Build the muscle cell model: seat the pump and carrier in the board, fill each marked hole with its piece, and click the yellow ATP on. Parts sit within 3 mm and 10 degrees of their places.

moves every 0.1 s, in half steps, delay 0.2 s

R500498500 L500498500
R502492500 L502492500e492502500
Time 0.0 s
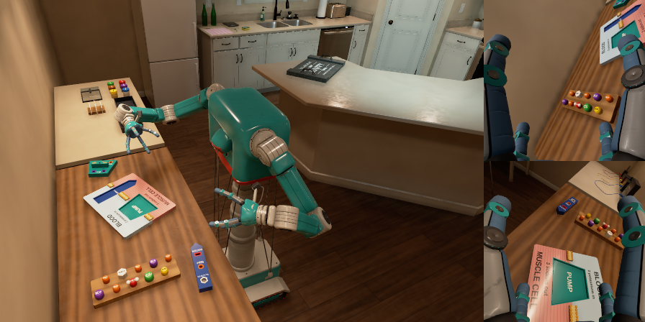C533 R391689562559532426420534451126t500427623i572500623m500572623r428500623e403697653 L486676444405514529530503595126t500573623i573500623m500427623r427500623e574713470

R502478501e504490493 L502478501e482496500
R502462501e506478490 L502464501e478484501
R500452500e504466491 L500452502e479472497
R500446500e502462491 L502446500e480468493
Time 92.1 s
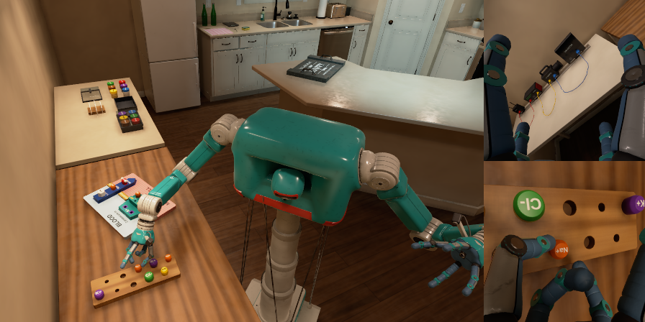C533 R410743442481582446406500533030t500478623i594500610m500522623r517500579e443707538 L624658379409514461461503592126t500573623i573500623m500427623r427500623e667701450

R500508500
hold
hold
Rt500505500m500495500
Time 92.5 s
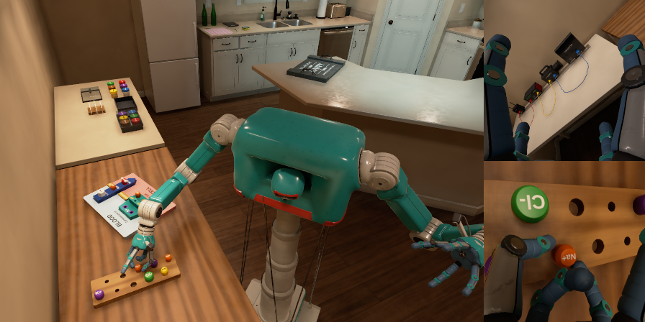C533 R410746441481582446406500533030t500478623i594500610m500522623r517500579e444708537 L624658379409514461461503592126t500573623i573500623m500427623r427500623e667701450

hold
hold
hold
Rm500498500
Rt500502500m500497500
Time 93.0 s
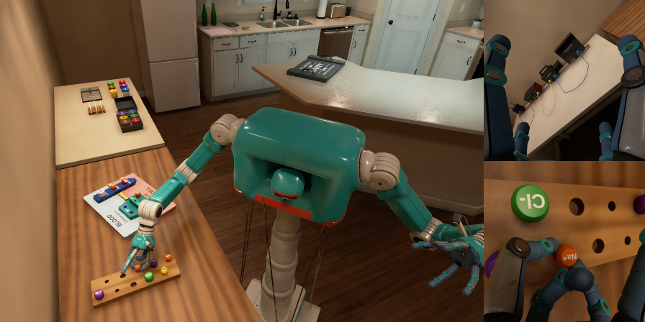C533 R410746441481582446406500533022t500483623i594500610m500518623r517500579e444708537 L624658379409514461461503592126t500573623i573500623m500427623r427500623e667701450

Rt500503500m500495500
Rt500503499m500495499
Rt500504498m500494498
Rm500494497
Rt500504497m500494496
hold
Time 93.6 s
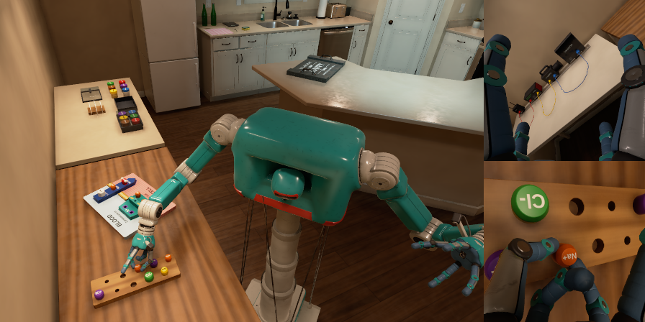C533 R410746441481582446406500533020t500483623i594500610m500517624r517500579e444708537 L624658379409514461461503592126t500573623i573500623m500427623r427500623e667701450

R500494500
R500474502
R499448504500502500500
R498426515500506500500
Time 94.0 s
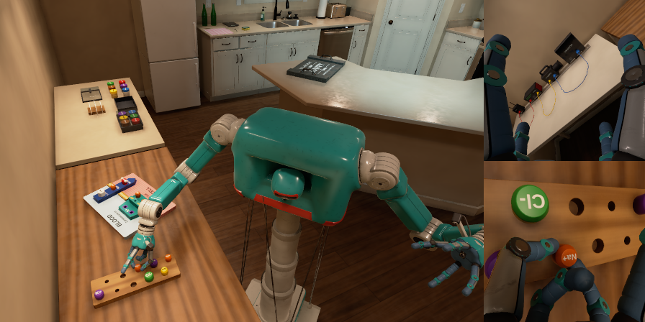C533 R410744441481582446406500533020t500483622i594500610m500517623r517500579e444707538 L624658379409514461461503592126t500573623i573500623m500427623r427500623e667701450

R496418532500512500500
R490438560500522500500e498484542
R485464582500532500500
R483484591500536500500
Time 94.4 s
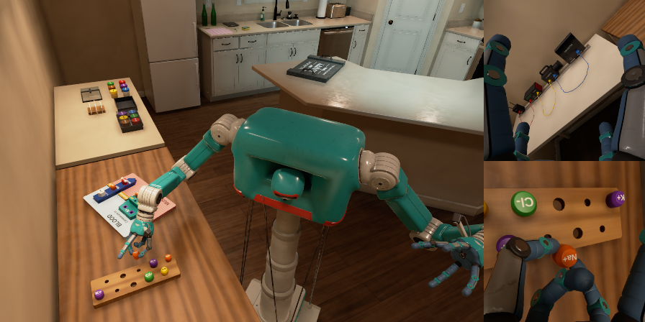C533 R408729449476582449410500543020t500483622i594500610m500517623r517500579e441704543 L624658379409514461461503592126t500573623i573500623m500427623r427500623e667701450

R484494593500538500500
R483498591500538500500
R481498591502536500500
R482496593502536500500
